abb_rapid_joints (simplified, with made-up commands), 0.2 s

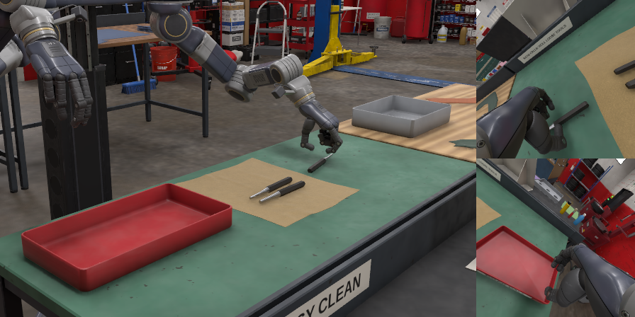R joints 69 74 -49 104 65 -98 19, 474 -353 244, 0 0 -100, 100 0 0, 40, tips 15 19 124, 23 74 125, 6 74 125, -10 40 66, -21 39 59. L joints 65 51 -75 96 31 -74 34, 538 328 34, 0 0 -100, -97 -25 0, 19, tips 17 -23 106, 17 -70 108, 6 -44 74, -10 -40 66, -21 -39 59. Torso joints 542. Base. Camera 1428 -901 520, -66 68 -32, 72 70 1
T_ROB_R: MoveAbsJ [68.5,73.8,-48.9,103.9,65.4,-98.3,18.7], v10, fine, tool0;
T_ROB_R: g_MoveTo 39.7;
T_ROB_R: Set_thumb [15.1,19.4,124.1];
T_ROB_R: Set_index [23.5,73.7,125.0];
T_ROB_R: Set_middle [6.0,74.4,124.9];
T_ROB_R: Set_ring [-9.7,39.9,65.6];
T_ROB_R: Set_little [-21.4,38.9,59.3];
T_ROB_L: MoveAbsJ [65.3,51.2,-75.1,96.1,30.8,-74.4,34.4], v10, fine, tool0;
T_ROB_L: g_MoveTo 18.8;
T_ROB_L: Set_thumb [17.2,-23.1,106.3];
T_ROB_L: Set_index [17.0,-70.2,107.5];
T_ROB_L: Set_middle [6.4,-43.7,74.0];
T_ROB_L: Set_ring [-9.7,-40.1,65.9];
T_ROB_L: Set_little [-21.2,-39.3,59.4];
Set_torso [542.2];
Set_base [0.0,0.0,0.0];

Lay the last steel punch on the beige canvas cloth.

T_ROB_R: g_MoveTo 40.0;
T_ROB_R: Set_thumb [15.2,19.2,124.1];
T_ROB_R: Set_index [23.5,74.0,125.0];
T_ROB_R: Set_middle [6.0,74.6,124.9];
T_ROB_R: Set_ring [-9.7,39.9,65.5];
T_ROB_R: Set_little [-21.2,38.9,59.1];
T_ROB_L: MoveAbsJ [65.1,49.0,-76.5,93.8,28.8,-71.3,33.7], v50, fine, tool0;
T_ROB_L: g_MoveTo 19.2;
T_ROB_L: Set_thumb [16.7,-22.3,106.7];
T_ROB_L: Set_index [16.7,-70.8,107.7];
T_ROB_L: Set_middle [6.2,-43.7,73.7];
T_ROB_L: Set_little [-21.1,-39.4,59.4];
Set_base [0.0,-0.1,0.0];
